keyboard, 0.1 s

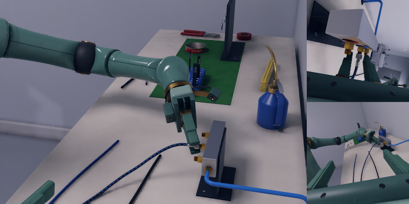R -193 329 465, 36 7 93, 92 11 -37, 110. L 83 482 798, 18 42 -89, -11 -89 -44, 25. Camera 568, 0 43 90, 100 1 0

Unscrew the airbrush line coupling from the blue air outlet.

L> s1 i6 l2
